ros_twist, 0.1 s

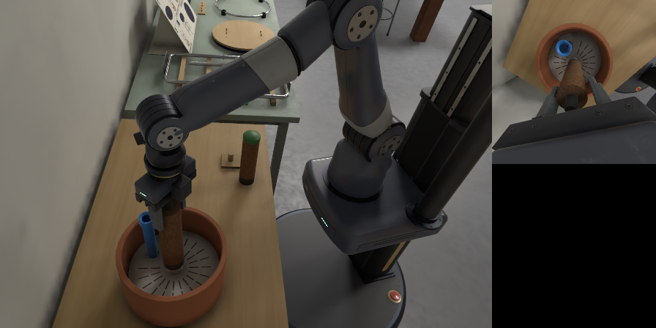R 560 91 253, 1 1 -100, -76 -65 -2, 56. Base. Camera 591 545 839, -26 -66 -70, -95 29 8

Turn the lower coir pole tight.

twist: {linear: {x: -0.004, y: 0.002, z: -0.004}, angular: {x: -0.03, y: -0.02, z: 1.92}}
gripper: {position: 0.056}
cmd_vel: {linear: {x: 0.000, y: 0.000}, angular: {z: 0.00}}
